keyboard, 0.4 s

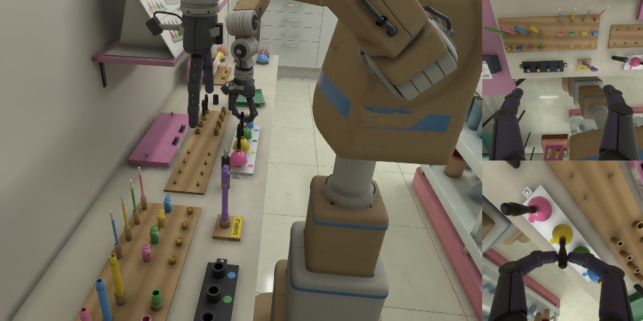R 19 548 1149, 0 100 0, -65 0 76, 12, tips 0 -15 130, 0 14 130. L -61 268 638, 0 100 0, 10 0 99, 126, tips 0 75 146, 0 -74 147. Base. Camera 677, 2 52 85, 100 -3 0

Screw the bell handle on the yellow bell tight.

R> f2 e11 x12 thumb 0 4 -4 index 0 -8 -5
